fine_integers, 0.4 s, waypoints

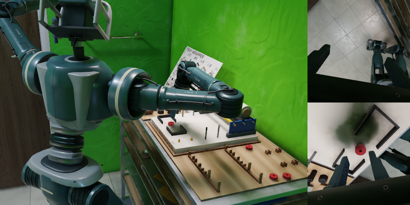R 340 -241 102, -3 20 -98, -99 -13 0, 40. L 357 412 328, 0 0 -100, 0 -100 0, 110. Base. Camera -768 -771 640, 80 46 -37, 51 -86 3
34032,-24061,10166,-22584,19819,2308,4042,35652,41190,32766,31411,-3,2,11000,0,0,0

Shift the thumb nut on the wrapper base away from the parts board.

33375,-23374,9718,-22794,19411,2381,4042,35637,41204,32783,31413,-3,5,11000,3,-3,-1
